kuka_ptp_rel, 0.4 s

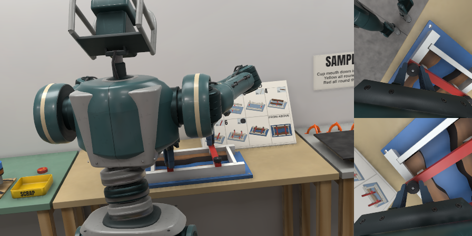R joints 94 27 -114 67 -77 71 140, 574 -194 983, 0 0 -100, -98 21 0, 31. L joints 92 4 -107 103 -91 74 -141, 340 -53 983, 0 0 -100, 85 52 0, 30. Torso joints 495. Base. Camera -1077 -332 1550, 95 16 -26, 14 -99 -9

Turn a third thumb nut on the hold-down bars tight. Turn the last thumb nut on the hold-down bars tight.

R: PTP_REL {A1 0.57, A2 -0.13, A3 -0.88, A4 0.15, A5 0.70, A6 -0.42, A7 23.25}
R: GRIP(0.0)
L: PTP_REL {A1 0.07, A2 0.23, A3 -0.09, A4 0.58, A5 -0.56, A6 -0.21, A7 -22.80}
L: GRIP(0.0)
